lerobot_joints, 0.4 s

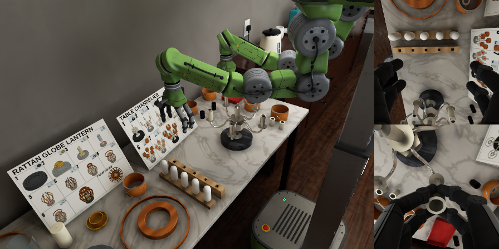R joints -24 14 33 70 111 160 113, 515 -2 255, -2 2 -100, 94 35 -2, 0, tips 19 -5 146, 18 8 146, -18 5 145, -18 -7 145. L joints 35 -9 85 40 116 153 -102, 442 450 327, 0 0 -100, 100 -5 0, 100, tips 18 58 147, 18 -58 147, -18 -58 147, -18 58 147. Torso joints 829. Base. Camera -178 1033 923, 56 -58 -58, -75 -65 -8
{"right_j1.pos": -23.5, "right_j2.pos": 14.2, "right_j3.pos": 32.6, "right_j4.pos": 69.6, "right_j5.pos": 110.6, "right_j6.pos": 160.3, "right_j7.pos": 112.7, "right_grip.pos": 0, "right_thumb_x.pos": 19.4, "right_thumb_y.pos": -5.2, "right_thumb_z.pos": 145.8, "right_index_x.pos": 18.4, "right_index_y.pos": 7.7, "right_index_z.pos": 145.9, "right_middle_x.pos": -18.4, "right_middle_y.pos": 5.3, "right_middle_z.pos": 145.1, "right_ring_x.pos": -18.4, "right_ring_y.pos": -6.6, "right_ring_z.pos": 145.4, "left_j1.pos": 35.0, "left_j2.pos": -9.0, "left_j3.pos": 84.6, "left_j4.pos": 39.6, "left_j5.pos": 115.5, "left_j6.pos": 153.4, "left_j7.pos": -102.4, "left_grip.pos": 80, "left_thumb_x.pos": 18.1, "left_thumb_y.pos": 58.1, "left_thumb_z.pos": 147.0, "left_index_x.pos": 18.4, "left_index_y.pos": -58.3, "left_index_z.pos": 146.7, "left_middle_x.pos": -18.4, "left_middle_y.pos": -58.1, "left_middle_z.pos": 146.8, "left_ring_x.pos": -18.4, "left_ring_y.pos": 58.2, "left_ring_z.pos": 146.5, "t1.pos": 829.3, "forward.pos": 0.0, "left.pos": 0.0, "turn_left.pos": 0.0}

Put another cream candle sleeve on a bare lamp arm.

{"right_j1.pos": -23.6, "right_j2.pos": 14.7, "right_j3.pos": 28.4, "right_j4.pos": 71.0, "right_j5.pos": 117.1, "right_j6.pos": 153.0, "right_j7.pos": 119.2, "right_grip.pos": 0, "right_thumb_x.pos": 18.4, "right_thumb_y.pos": 3.7, "right_thumb_z.pos": 141.2, "right_index_x.pos": 18.4, "right_index_y.pos": -7.5, "right_index_z.pos": 138.6, "right_middle_x.pos": -18.4, "right_middle_y.pos": -7.8, "right_middle_z.pos": 138.3, "right_ring_x.pos": -18.4, "right_ring_y.pos": 7.5, "right_ring_z.pos": 138.6, "left_j1.pos": 35.0, "left_j2.pos": -9.1, "left_j3.pos": 84.6, "left_j4.pos": 39.6, "left_j5.pos": 115.5, "left_j6.pos": 153.4, "left_j7.pos": -102.4, "left_grip.pos": 80, "left_thumb_x.pos": 18.2, "left_thumb_y.pos": 58.3, "left_thumb_z.pos": 146.9, "left_index_x.pos": 18.4, "left_index_y.pos": -57.8, "left_index_z.pos": 146.5, "left_middle_x.pos": -18.4, "left_middle_y.pos": -57.9, "left_middle_z.pos": 146.6, "left_ring_x.pos": -18.4, "left_ring_y.pos": 57.9, "left_ring_z.pos": 146.4, "t1.pos": 829.3, "forward.pos": 0.1, "left.pos": 0.0, "turn_left.pos": 0.0}
